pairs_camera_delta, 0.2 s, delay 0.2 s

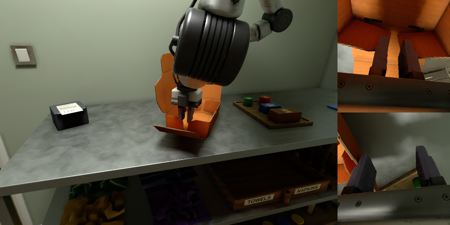R 204 -146 978, 0 93 38, 40 -34 85, 62. L 61 17 691, -1 93 37, 92 16 -37, 19. Base. Camera 347, 0 -93 -37

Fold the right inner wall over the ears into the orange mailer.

R: position x=-30 y=+6 z=-72 rotation rx=+0.0 ry=+0.1 rz=+0.0 grip=+1 | L: position x=+1 y=+11 z=+4 rotation rx=+0.1 ry=+0.1 rz=-0.4 grip=+3 | base forward=+0 left=+0 turn_left=+0.0
